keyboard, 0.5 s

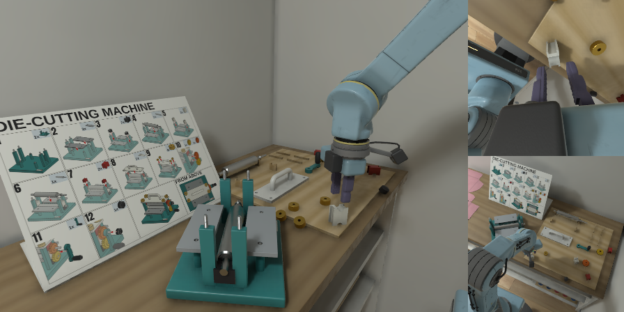R 218 255 490, -1 100 1, -16 -1 99, 29. Base. Camera 336, -1 32 95, 100 3 0

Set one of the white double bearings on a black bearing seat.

> a1 f30 w3
